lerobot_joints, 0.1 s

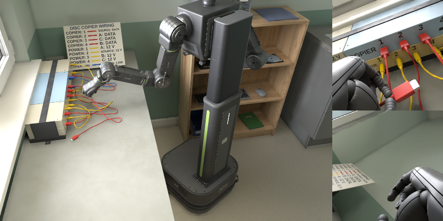R joints -45 8 -6 128 -53 23 41, 335 -105 936, 83 27 -49, 37 40 84, 13, tips 14 21 90, 14 57 91, 6 37 62, -9 34 55, -18 32 51. L joints 12 -5 64 114 0 -76 12, 352 538 882, 33 -10 -94, -30 -95 0, 0, tips 15 -30 91, 16 -43 92, 6 -38 52, -8 -36 47, -18 -35 42. Torso joints 785. Base. Camera -881 1089 1783, 59 -52 -62, -66 -75 1
{"right_j1.pos": -44.6, "right_j2.pos": 7.6, "right_j3.pos": -5.6, "right_j4.pos": 128.4, "right_j5.pos": -53.1, "right_j6.pos": 22.5, "right_j7.pos": 41.0, "right_grip.pos": 16, "right_thumb_x.pos": 14.4, "right_thumb_y.pos": 21.4, "right_thumb_z.pos": 90.4, "right_index_x.pos": 14.2, "right_index_y.pos": 57.3, "right_index_z.pos": 91.5, "right_middle_x.pos": 5.6, "right_middle_y.pos": 37.0, "right_middle_z.pos": 62.2, "right_ring_x.pos": -8.7, "right_ring_y.pos": 33.8, "right_ring_z.pos": 55.2, "right_little_x.pos": -18.2, "right_little_y.pos": 32.4, "right_little_z.pos": 50.5, "left_j1.pos": 12.4, "left_j2.pos": -4.7, "left_j3.pos": 63.6, "left_j4.pos": 114.2, "left_j5.pos": -0.3, "left_j6.pos": -75.8, "left_j7.pos": 11.7, "left_grip.pos": 0, "left_thumb_x.pos": 14.5, "left_thumb_y.pos": -30.1, "left_thumb_z.pos": 91.1, "left_index_x.pos": 16.0, "left_index_y.pos": -42.7, "left_index_z.pos": 91.9, "left_middle_x.pos": 5.7, "left_middle_y.pos": -38.0, "left_middle_z.pos": 52.2, "left_ring_x.pos": -8.1, "left_ring_y.pos": -36.4, "left_ring_z.pos": 46.6, "left_little_x.pos": -18.3, "left_little_y.pos": -35.1, "left_little_z.pos": 42.4, "t1.pos": 785.0, "forward.pos": 0.0, "left.pos": 0.0, "turn_left.pos": 0.0}

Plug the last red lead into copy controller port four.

{"right_j1.pos": -44.6, "right_j2.pos": 7.6, "right_j3.pos": -5.6, "right_j4.pos": 128.3, "right_j5.pos": -53.1, "right_j6.pos": 22.6, "right_j7.pos": 41.0, "right_grip.pos": 17, "right_thumb_x.pos": 14.4, "right_thumb_y.pos": 21.4, "right_thumb_z.pos": 90.4, "right_index_x.pos": 14.1, "right_index_y.pos": 57.2, "right_index_z.pos": 91.5, "right_middle_x.pos": 5.6, "right_middle_y.pos": 37.1, "right_middle_z.pos": 62.3, "right_ring_x.pos": -8.8, "right_ring_y.pos": 33.8, "right_ring_z.pos": 54.9, "right_little_x.pos": -18.0, "right_little_y.pos": 32.4, "right_little_z.pos": 50.6, "left_j1.pos": 12.8, "left_j2.pos": -5.0, "left_j3.pos": 62.7, "left_j4.pos": 114.9, "left_j5.pos": -2.6, "left_j6.pos": -76.0, "left_j7.pos": 14.2, "left_grip.pos": 0, "left_thumb_x.pos": 15.7, "left_thumb_y.pos": -39.5, "left_thumb_z.pos": 86.3, "left_index_x.pos": 18.0, "left_index_y.pos": -34.5, "left_index_z.pos": 86.6, "left_middle_x.pos": 5.7, "left_middle_y.pos": -38.1, "left_middle_z.pos": 52.2, "left_ring_x.pos": -8.2, "left_ring_y.pos": -36.1, "left_ring_z.pos": 46.8, "left_little_x.pos": -18.0, "left_little_y.pos": -35.1, "left_little_z.pos": 42.4, "t1.pos": 785.4, "forward.pos": 0.1, "left.pos": -0.1, "turn_left.pos": 0.0}
